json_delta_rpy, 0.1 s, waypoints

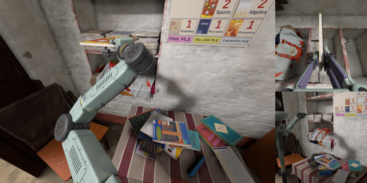R 755 102 713, 90 44 -1, 1 1 100, 12. Base. Head 0 36. Camera 246 1 816, 81 0 -59, 0 -100 0

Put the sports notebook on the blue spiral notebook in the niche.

{"arm": {"position": {"x": -1.8, "y": -0.9, "z": 2.6}, "rotation": {"roll": 0.4, "pitch": -0.7, "yaw": 0.0}, "grip": 0.00}, "base": {"forward": 38.1, "left": 24.5, "turn_left": 1.7}, "head": {"pan": 0.0, "tilt": -0.2}}
